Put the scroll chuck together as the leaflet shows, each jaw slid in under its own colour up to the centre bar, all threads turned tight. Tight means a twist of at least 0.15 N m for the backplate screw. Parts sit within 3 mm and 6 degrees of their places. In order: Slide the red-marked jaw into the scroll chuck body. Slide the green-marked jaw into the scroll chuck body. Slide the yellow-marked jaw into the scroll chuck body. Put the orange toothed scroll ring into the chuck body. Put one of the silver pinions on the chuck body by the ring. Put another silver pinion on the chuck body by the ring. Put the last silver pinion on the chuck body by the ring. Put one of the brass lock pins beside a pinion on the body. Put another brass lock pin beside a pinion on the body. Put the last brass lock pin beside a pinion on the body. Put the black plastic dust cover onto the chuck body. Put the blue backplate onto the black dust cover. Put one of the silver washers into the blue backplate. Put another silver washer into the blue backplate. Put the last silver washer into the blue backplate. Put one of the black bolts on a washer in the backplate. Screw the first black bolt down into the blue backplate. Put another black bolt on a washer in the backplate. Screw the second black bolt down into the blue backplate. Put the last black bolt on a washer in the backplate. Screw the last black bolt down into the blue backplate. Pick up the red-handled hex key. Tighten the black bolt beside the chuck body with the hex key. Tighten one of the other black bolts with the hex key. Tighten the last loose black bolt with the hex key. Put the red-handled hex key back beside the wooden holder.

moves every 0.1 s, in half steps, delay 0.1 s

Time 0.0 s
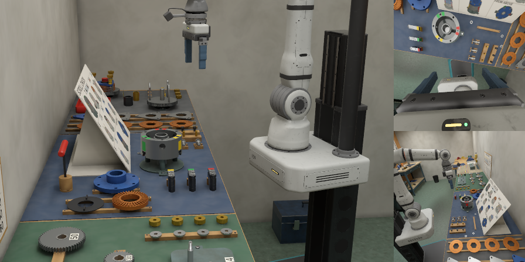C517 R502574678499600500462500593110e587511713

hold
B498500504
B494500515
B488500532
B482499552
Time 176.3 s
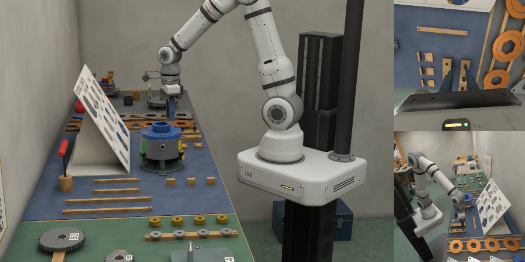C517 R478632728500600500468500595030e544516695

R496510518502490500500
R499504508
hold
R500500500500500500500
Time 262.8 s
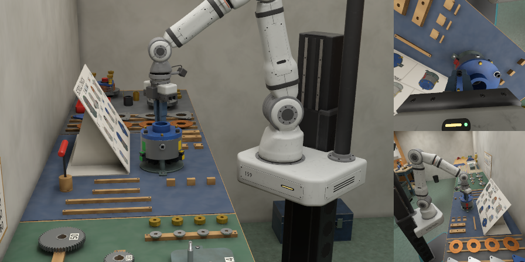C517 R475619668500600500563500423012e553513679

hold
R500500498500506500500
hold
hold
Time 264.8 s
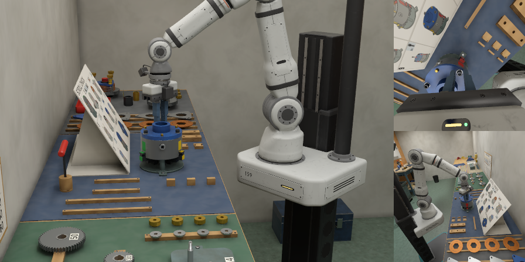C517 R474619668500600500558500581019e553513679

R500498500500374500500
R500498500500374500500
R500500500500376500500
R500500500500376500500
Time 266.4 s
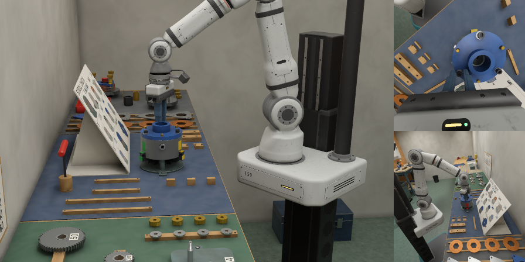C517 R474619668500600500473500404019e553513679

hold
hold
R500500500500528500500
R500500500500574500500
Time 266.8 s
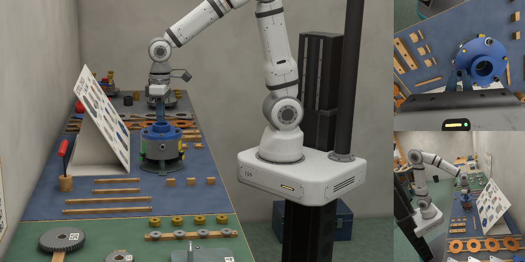C517 R475619668500600500486500401012e553513679

R500500500500612500500
R500500500500624500500
R500500500500626500500
R500500500500626500500
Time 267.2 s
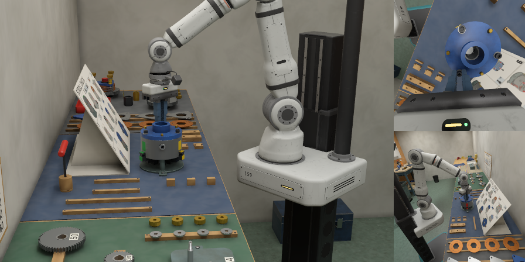C517 R475619668500600500422500437012e553513679

R500500500500626500500
R500500500500626500500
R500500500500610500500
R500500500500578500500
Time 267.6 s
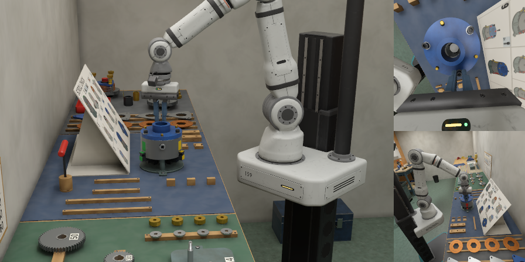C517 R474619668499600500402499519012e553513679

R500500500500552500500
R502500500500542500500
R502500500500542500500
R502500500500542500500
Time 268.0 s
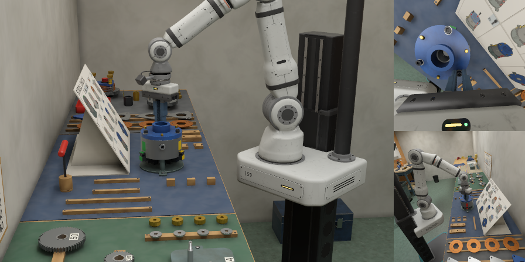C517 R474619668499600500416499555012e553513679

R502500500500560500500
R502500500500590498500
R502500500500614498500
R502500500500624500500
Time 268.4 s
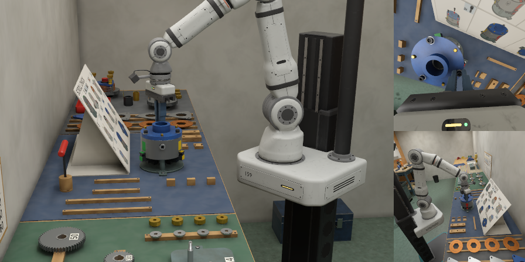C517 R474619668500600500453500588012e553513679

R502500500500626500500
R502500500500626500500
R502500498500626498500
R502500498498626500500
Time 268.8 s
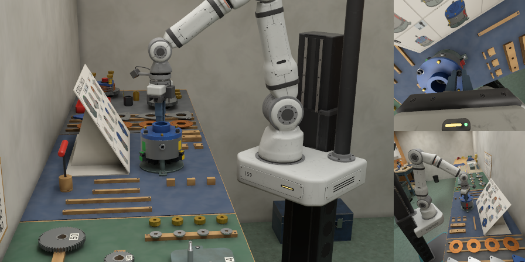C517 R474619668499600500538500593012e553513679

R502500498498626500500
R502500498500626500500
R502500498500628498500
R502500498500628498500
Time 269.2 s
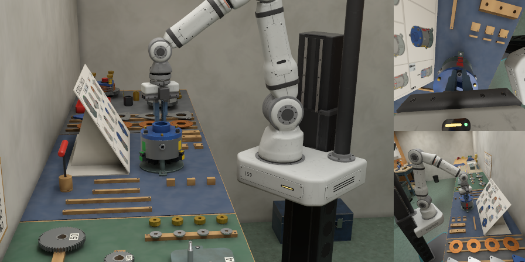C517 R474619668499600500598501519012e553513679

R500500498498626500500
R500500498498626500500
R500500498500626500500
R500500498500626500500
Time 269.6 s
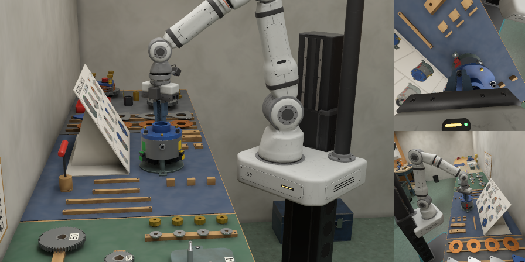C517 R475619668499600500577500436012e553513679

R500500498500600500500
R500500498500554500500
hold
hold
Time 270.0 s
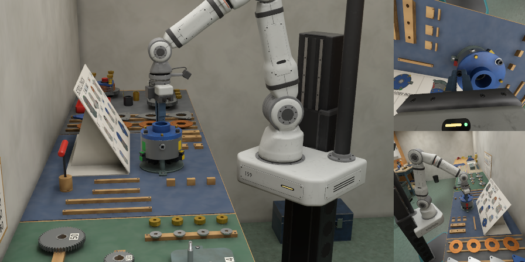C517 R475619668500600500541500409012e553513679

hold
R500500498500498500510
R500500498500498500508
hold
R500500500
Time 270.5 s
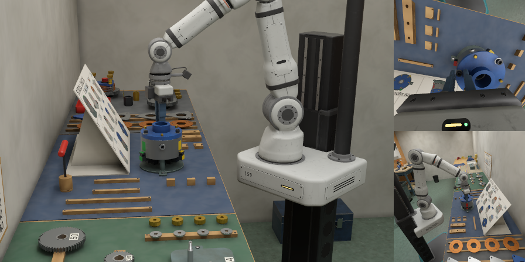C517 R475620668500600500541500409020e553513679

R500500502498474500500
R500500500498428500500
R500500500500390500500
R500500500500374500500
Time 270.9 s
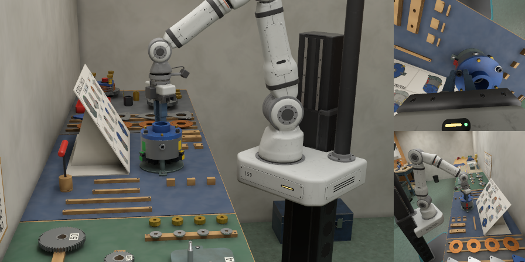C517 R475620668500600500575500434020e553513679

R500500500500374500500
R500500500500374500500
R500500500500374502500
R500498500500374500500
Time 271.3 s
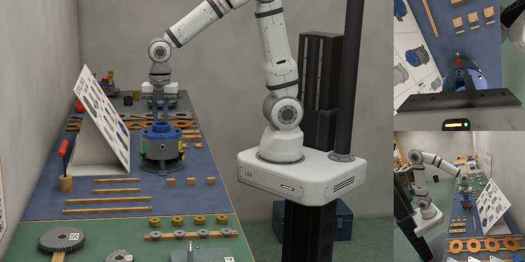C517 R475620668500600500600500505020e553513679

R500498500500374500500
R500500500500374500500
R500500500500374500500
R500500500500374500500
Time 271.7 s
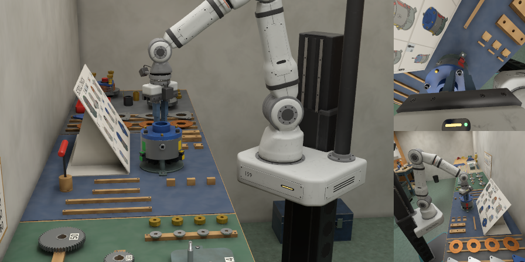C517 R475620668499600500560500580020e553513679

R500500500500372500500
R500500500500372500500
R500500500500374500500
R500500500500374500500
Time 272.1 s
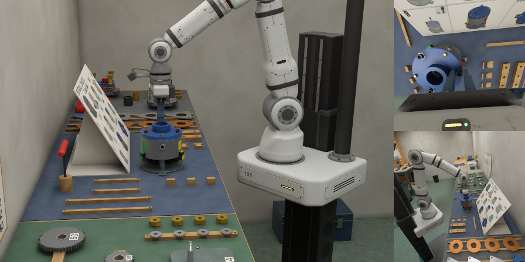C517 R475620668499600500465500594020e553513679

R500500500500374500500
R500498500500374500500
R500498500500374500500
R500500500500374500500
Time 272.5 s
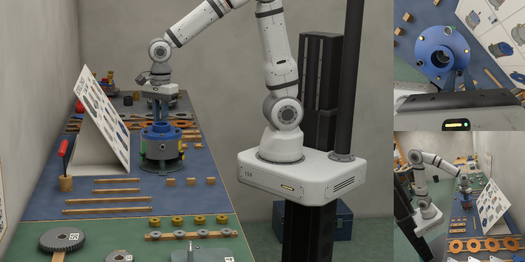C517 R475619668500600500410500543020e553513679

R500500500500374500500
R500500500500374500500
R500500500500374500500
R500500500500374502500
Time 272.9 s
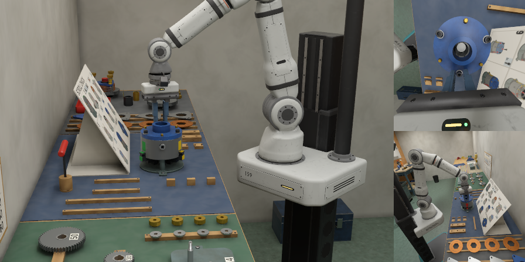C517 R475620668500600500409500458020e553513679

R500500500500374502500
R502500500500374500500
R500500500500400500481
R500500500500446500500
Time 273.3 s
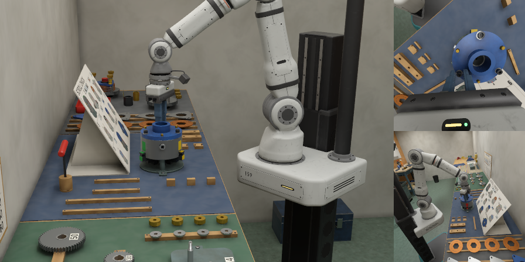C517 R475620668500600500473500404020e553513679

hold
hold
hold
hold
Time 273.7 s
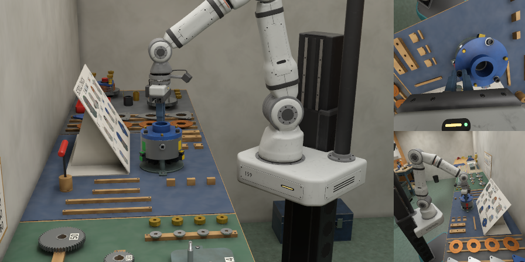C517 R475620668499600500487500401012e553513679

R500500500500526500500
R500500500500574500500
R500500500500610500500
R500500500500624500500
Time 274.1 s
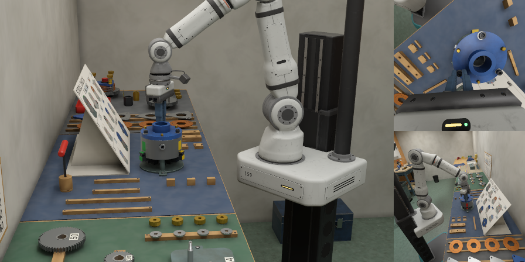C517 R475620668499600500456500410012e553513679

R500500500500626500500
R500500500500626500500
R500500500500626500500
R500500500500626500500
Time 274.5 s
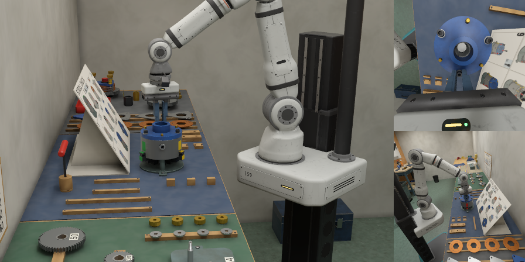C517 R475620668500600500403500476012e553513679

R500500500500610500500
R502500500500578500500
R502500500500552500500
R502500500500542500500
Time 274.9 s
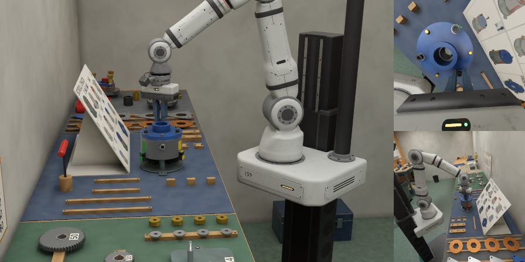C517 R474620668500600500409500542012e553513679

R502500500500542500500
R502500500500542500500
R502500500500560500500
R502500500500590500500
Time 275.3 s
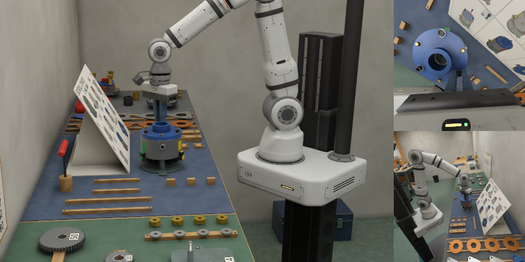C517 R474620668499600500426500567012e553513679

R502500500500614500500
R502500500500624500500
R502500500500626500500
R502500500500626500500
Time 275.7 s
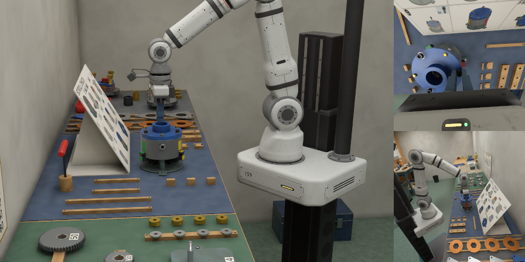C517 R474620668499600500495500600012e553513679

R502500498500626500500
R502500498498626500500
R502500498498626500500
R502500498498626500500
